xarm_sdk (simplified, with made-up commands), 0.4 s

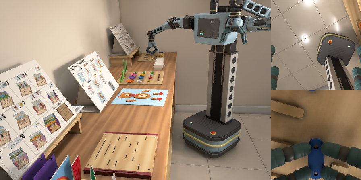R 36 -779 800, 1 1 -100, -87 49 0, 11, tips 19 -13 108, 19 14 108, -19 13 108, -19 -13 108. L 337 351 1089, 1 0 -100, 24 -97 0, 112, tips 19 66 131, 19 -66 131, -19 -66 131, -19 66 131. Base. Camera 1589 1108 1343, -53 -77 -37, -81 59 -7
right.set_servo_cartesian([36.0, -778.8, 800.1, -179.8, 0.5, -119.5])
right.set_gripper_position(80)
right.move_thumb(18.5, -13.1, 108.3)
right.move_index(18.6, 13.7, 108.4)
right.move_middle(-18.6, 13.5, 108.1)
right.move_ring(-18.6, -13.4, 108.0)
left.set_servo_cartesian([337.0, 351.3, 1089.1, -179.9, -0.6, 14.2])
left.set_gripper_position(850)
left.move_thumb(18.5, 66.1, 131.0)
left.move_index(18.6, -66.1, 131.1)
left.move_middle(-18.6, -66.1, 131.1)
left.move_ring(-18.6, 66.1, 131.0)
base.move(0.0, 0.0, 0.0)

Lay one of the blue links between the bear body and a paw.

right.set_servo_cartesian([38.8, -776.3, 802.5, -180.0, 0.2, -119.5])
right.set_gripper_position(0)
right.move_thumb(18.5, -11.5, 107.6)
right.move_index(18.6, 11.6, 107.2)
right.move_middle(-18.6, 10.6, 106.4)
right.move_ring(-18.6, -11.4, 106.4)
left.set_servo_cartesian([340.9, 355.0, 1086.5, -180.0, -0.3, 14.2])
base.move(62.2, 54.3, 0.1)
